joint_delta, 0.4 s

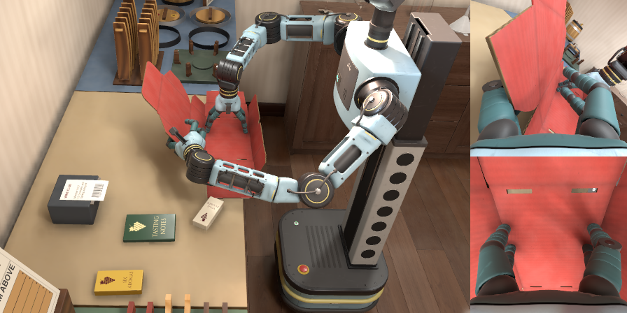R joints 81 23 -90 91 81 -87 -113, 472 -46 835, 1 0 -100, -100 -3 -1, 112, tips 18 -65 132, 19 66 131, -19 66 131, -19 -65 131. L joints 41 31 -28 71 113 -66 53, 605 117 933, 26 -94 -22, -75 -34 58, 44, tips 19 29 131, 19 -32 131, -19 -30 131, -19 28 131. Torso joints 628. Base. Camera 518 1216 1803, -5 -75 -66, -100 2 5

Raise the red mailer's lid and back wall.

R522516522517525469498500t500496498i500500501m500500500r500497499 L519463476416488575721496t500500500i500505499m500502500r500500500 B500500500
